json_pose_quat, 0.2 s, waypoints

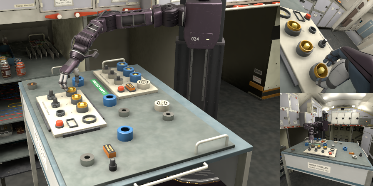R 507 -538 866, 3 1 -100, 84 -54 2, 41, tips 13 13 105, 20 67 105, 5 66 105, -8 36 47, -18 35 43. Base. Camera 1794 -53 1438, -90 -13 -41, -15 99 0
{"arm": {"position": [0.507, -0.538, 0.866], "rotation": [0.001, 0.877, 0.480, 0.015], "gripper": 0.041, "thumb": [0.013, 0.013, 0.105], "index": [0.020, 0.067, 0.105], "middle": [0.005, 0.066, 0.105], "ring": [-0.008, 0.036, 0.047], "little": [-0.018, 0.035, 0.043]}, "base": [0.000, 0.000, 0.000]}

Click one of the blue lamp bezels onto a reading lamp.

{"arm": {"position": [0.477, -0.543, 0.876], "gripper": 0.069, "thumb": [0.013, -0.001, 0.105], "index": [0.020, 0.081, 0.105], "middle": [0.005, 0.080, 0.105], "ring": [-0.008, 0.035, 0.052], "little": [-0.018, 0.033, 0.047]}}
